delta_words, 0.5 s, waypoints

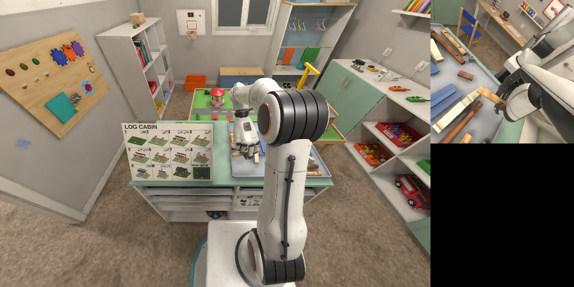R 164 591 476, 0 100 0, 26 0 -97, 17, tips 22 47 176, 34 85 178, 9 85 178, -14 59 81, -31 59 74. Base. Head 0 48. Camera 692, 0 74 67, 100 0 0

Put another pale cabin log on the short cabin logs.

R left 68 up 2 away 102 ccw 20 close 15t501513496i499493498m500494497r499503498l500500499 B500500500 E499500
